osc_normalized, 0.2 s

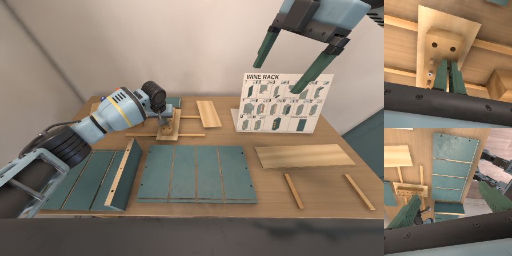R 462 -189 423, -6 17 -98, -94 -35 0, 108. L 632 144 74, 18 0 -98, -1 100 0, 6. Base. Head 0 50. Camera 183 0 565, 64 0 -77, 0 -100 0

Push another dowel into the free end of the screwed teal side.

[0.000, 0.000, 0.000, 0.000, 0.000, 0.000, -0.97, 0.000, 0.000, 0.011, 0.000, 0.000, 0.000, 1.00, 0.000, 0.000, 0.000, 0.000, 0.000]
